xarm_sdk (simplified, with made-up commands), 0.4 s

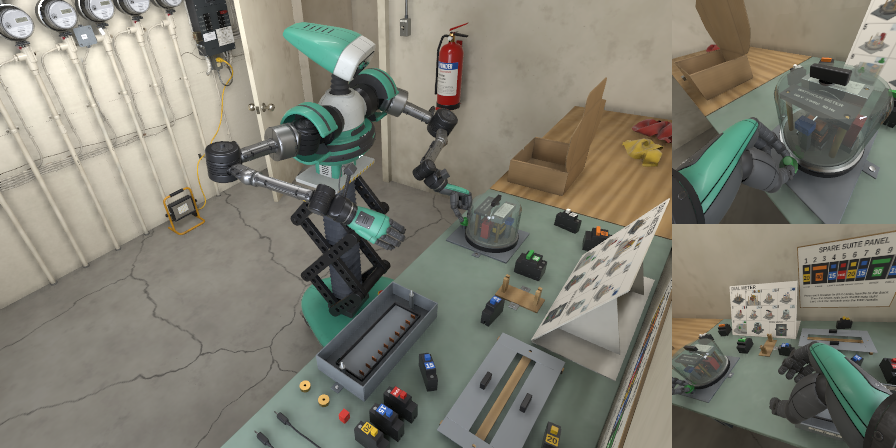R 421 -370 239, 12 68 -72, 99 -16 1, 37, tips 14 21 125, 21 72 125, 4 72 125, -13 73 122, -28 75 109. L 483 39 50, 40 -29 -87, -60 -80 0, 3, tips 14 -34 124, 16 -59 126, 7 -45 62, -10 -43 56, -22 -41 51. Base. Camera 870 -1192 912, -51 65 -57, 82 56 -9
right.set_servo_cartesian([420.9, -370.3, 238.7, 179.6, -43.8, 80.9])
right.set_gripper_position(324)
right.move_thumb(14.5, 20.8, 124.7)
right.move_index(21.2, 72.3, 125.4)
right.move_middle(4.0, 72.5, 125.3)
right.move_ring(-12.7, 73.5, 122.0)
right.move_little(-27.6, 74.9, 109.2)
left.set_servo_cartesian([483.3, 38.5, 50.4, 180.0, -29.6, -36.6])
left.set_gripper_position(27)
left.move_thumb(14.3, -33.8, 124.0)
left.move_index(16.3, -58.9, 125.6)
left.move_middle(6.7, -44.9, 62.4)
left.move_ring(-9.7, -42.9, 56.0)
left.move_little(-21.7, -41.4, 51.0)
base.move(0.0, 0.0, 0.0)

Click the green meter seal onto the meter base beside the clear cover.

right.set_servo_cartesian([420.1, -370.2, 238.6, 179.5, -43.8, 80.9])
right.set_gripper_position(326)
right.move_thumb(14.6, 21.1, 124.6)
right.move_index(21.2, 72.8, 125.6)
right.move_middle(3.9, 73.0, 124.6)
right.move_ring(-12.3, 74.1, 122.0)
right.move_little(-27.6, 74.8, 109.2)
left.set_servo_cartesian([482.6, 38.8, 50.4, 180.0, -29.7, -36.6])
left.set_gripper_position(57)
left.move_thumb(14.1, -31.2, 124.5)
left.move_index(16.6, -61.9, 125.9)
left.move_ring(-10.0, -42.4, 55.9)
left.move_little(-20.9, -40.5, 51.4)
base.move(0.0, 0.1, 0.0)
